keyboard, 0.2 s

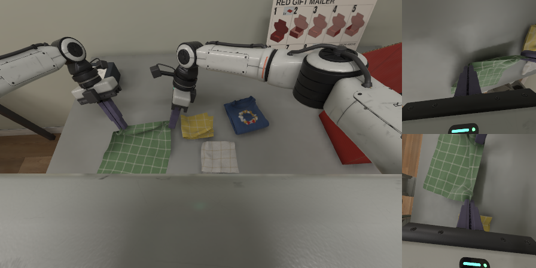R -107 512 314, -32 91 -26, -6 25 97, 2. L -291 512 307, 26 90 -36, 97 -24 9, 2. Base. Head 0 62. Camera 566, 0 88 47, 100 0 0

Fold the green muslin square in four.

R> a1 f10 w14 x2 L> a1 f9 w15 x1
